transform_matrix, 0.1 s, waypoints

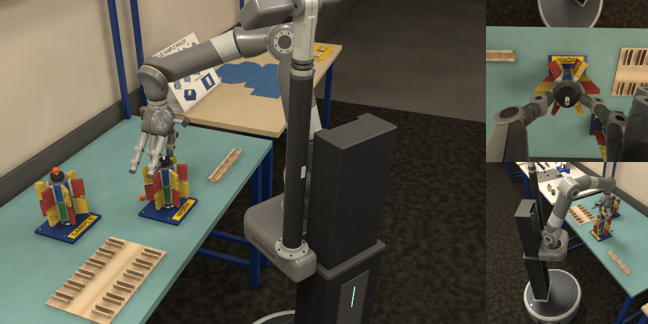R 445 271 210, 0 -1 -100, -51 86 -1, 45, tips 0 -36 176, 30 123 159, 0 33 178, -30 125 157. Base. Camera -800 831 986, 70 -49 -51, -58 -82 -1
matrix: -0.859 -0.512 0.004 0.445 -0.512 0.859 -0.006 0.271 0.000 -0.008 -1.000 0.210; gripper: 0.045; thumb: 0.000 -0.036 0.176; index: 0.030 0.123 0.159; middle: 0.000 0.033 0.178; ring: -0.030 0.125 0.157
base: 0.000 0.000 0.000

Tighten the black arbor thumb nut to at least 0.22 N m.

matrix: -0.389 -0.921 0.005 0.446 -0.921 0.389 -0.006 0.271 0.003 -0.007 -1.000 0.210; gripper: 0.046; index: 0.030 0.125 0.157; ring: -0.030 0.124 0.158
base: 0.000 0.000 -0.001
